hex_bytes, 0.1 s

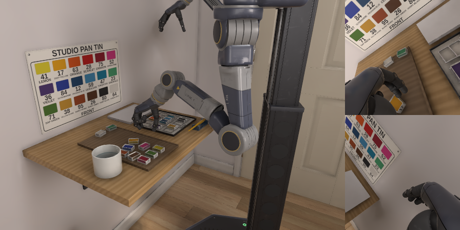R -1 86 1371, 0 100 0, -98 0 18, 96, tips 15 -12 123, 21 106 124, 4 106 125, -13 107 122, -28 104 102. L -101 428 936, -1 100 1, 92 2 -38, 44, tips 15 -17 124, 23 -76 125, 6 -76 125, -10 -41 66, -21 -40 59. Base. Camera 495, 0 37 93, 100 0 0

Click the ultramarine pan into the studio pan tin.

8008008008008008000008008008008008008008008008008008008008008008007027A28098037F57BA8AC800800800800800800800800800800800800800800800800800800
